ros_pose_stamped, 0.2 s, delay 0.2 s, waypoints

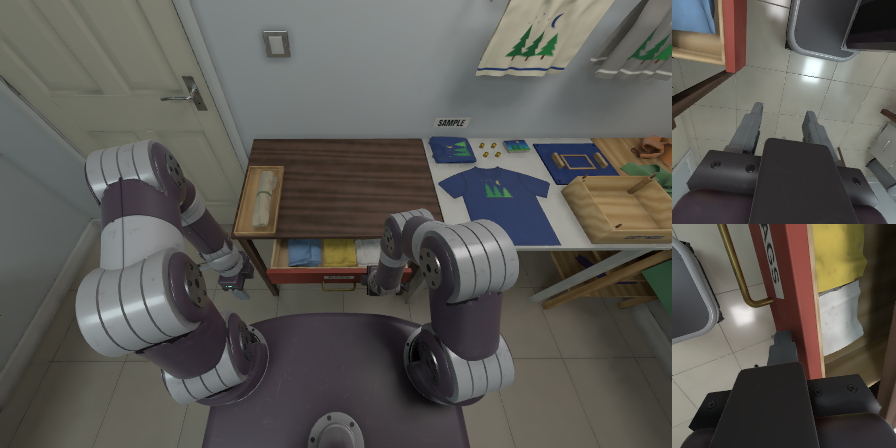R 358 -118 727, 39 10 -91, 92 -2 39, 0. L 276 264 884, -8 -5 -100, -100 0 8, 55. Base. Head 0 57. Camera 10 1 1638, 54 0 -84, 0 -100 0
right_pose: {position: {x: 0.3580, y: -0.1176, z: 0.7267}, orientation: {x: 0.693, y: 0.691, z: 0.177, w: 0.107}}
right_gripper: {position: 0.0000}
left_pose: {position: {x: 0.2763, y: 0.2643, z: 0.8841}, orientation: {x: 0.707, y: -0.706, z: -0.010, w: 0.047}}
left_gripper: {position: 0.0550}
base: {forward: 0.0000, left: 0.0000, turn_left: 0.000}
head: {pan: 0.002, tilt: 1.001}

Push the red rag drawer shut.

right_pose: {position: {x: 0.3779, y: -0.1182, z: 0.7247}, orientation: {x: 0.688, y: 0.684, z: 0.203, w: 0.128}}
right_gripper: {position: 0.0007}
left_pose: {position: {x: 0.2769, y: 0.2641, z: 0.8839}, orientation: {x: 0.707, y: -0.706, z: -0.010, w: 0.053}}
base: {forward: 0.0001, left: 0.0001, turn_left: 0.000}
head: {pan: 0.018, tilt: 1.001}
